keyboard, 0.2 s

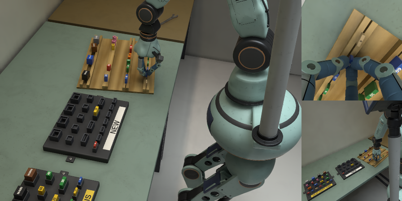R 36 814 1107, 0 100 0, -100 0 2, 0, tips 0 -12 145, 5 3 145, -5 3 145. Base. Camera 864, 4 65 76, 100 -7 0

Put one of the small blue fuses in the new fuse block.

> a6 r21 s14 q7 z38
